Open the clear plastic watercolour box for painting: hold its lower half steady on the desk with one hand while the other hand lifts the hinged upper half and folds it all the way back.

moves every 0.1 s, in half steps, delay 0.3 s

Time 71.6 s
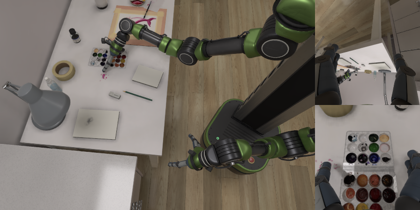C566 R419740428434575506503494600126t500408634i512591635m488591635e534698402 L521724290461583540435506424126t500575646i512426647m488425646e632713295

R523454392
R527464377
R528472372
R529480369
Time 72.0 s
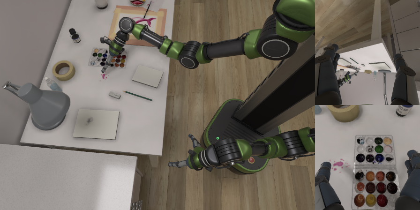C566 R421733419434574506503494600126t500408634i512591635m488591635e537704396 L521724290461583540435506424126t500575646i512426647m488425646e632713295

R530486366499498503500
R530492366
R530496366
R530498366
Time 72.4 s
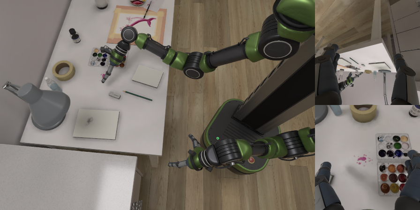C566 R425730401433574506503495600126t500408634i512591635m488591635e541710388 L521724290461583540435506424126t500575646i512426647m488425646e632713295

R530502366
R530504366
R530508366
R530510366
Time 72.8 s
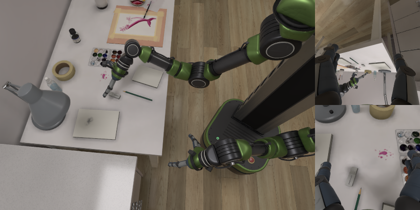C566 R429729380433574506503495600126t500408634i512591635m488591635e547716379 L521724290461583540435506424126t500575646i512426647m488425646e632713295

R529512369
R531518368
R530520370
R527524380499498503500
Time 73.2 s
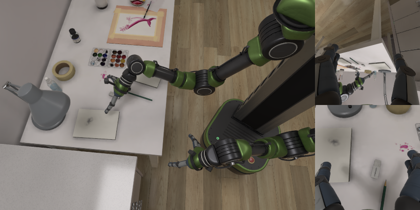C566 R433730359433574506503495600126t500408634i512591635m488591635e552719371 L521724290461583540435506424126t500575646i512426647m488425646e632713295

R524526394
R519524419
R514520445
R509512470
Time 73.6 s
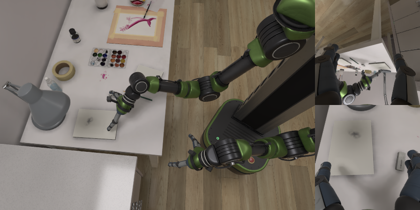C566 R437734337432573506502495600126t500408634i512591635m488591635e557721362 L521724290461583540435506424126t500575646i512426647m488425646e632713295

hold
hold
hold
hold
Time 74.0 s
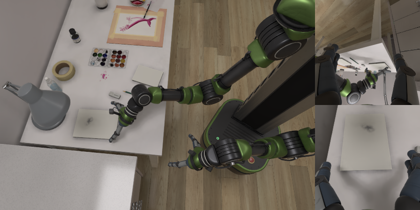C566 R439737328432573505502495600126t500408634i512591635m488591635e558722360 L521724290461583540435506424126t500575646i512426647m488425646e632713295

R502502499
R500506500
R496514501
R491520501
R488526500
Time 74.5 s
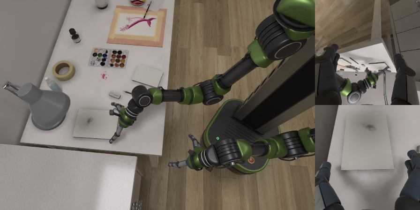C566 R439738327432573505502495600126t500408634i512591635m488591635e558722360 L521724290461583540435506424126t500575646i512426647m488425646e632713295

R488528500
R491524501
R494516502
R498508501
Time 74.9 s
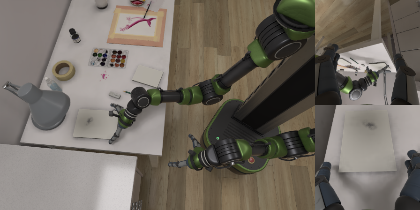C566 R438742327432573505502495600126t500408634i512591635m488591635e558722360 L521724290461583540435506424126t500575646i512426647m488425646e632713295

hold
hold
hold
Rt500504503i500496503m500496503
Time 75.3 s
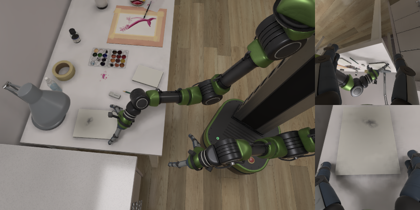C566 R436744327432573505502495600126t500408634i512591635m488591635e557722360 L521724290461583540435506424126t500575646i512426647m488425646e632713295

Rt500512508i500488508m500488508
Rt500512508i500488508
Rt500511508i500488508m500489508
Rt500502501i500499500m500500501
Rt500502501i500500499m500499500
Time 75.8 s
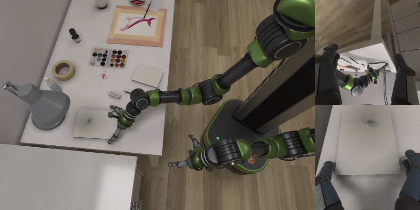C566 R436745327432573505502495600126t500414638i512585640m488586639e557722360 L521724290461583540435506424126t500575646i512426647m488425646e632713295

Rt500507502i500497500m500494501
Rt500512504i500492503m500489503
Rm500490504
Rt500515506i500489505m500484507
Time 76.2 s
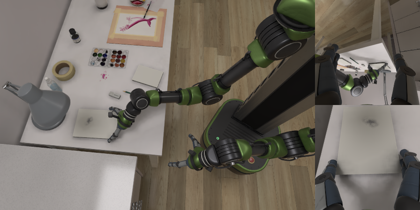C566 R436745327432573505502495600126t500418642i512580642m488582642e557722360 L521724290461583540435506424126t500575646i512426647m488425646e632713295

Rt500517507i500488505m500480509
Rt500512506i500493504m500482509
Rt500508504i500499501m500484507
R509500499t500505503i500503500m500485507
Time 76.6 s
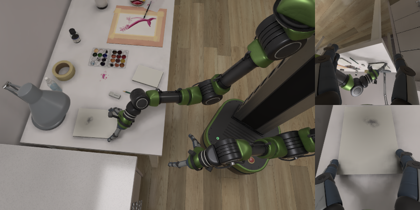C566 R436744327432573505502495600126t500423643i512568647m488583641e557722360 L521724290461583540435506424126t500575646i512426647m488425646e632713295

R518500498t500506503m500482507
R536500496t500511504i500498500m500479508
R554500496t500513505i500496501m500481507
R572500493t500512505i500497501m500482507
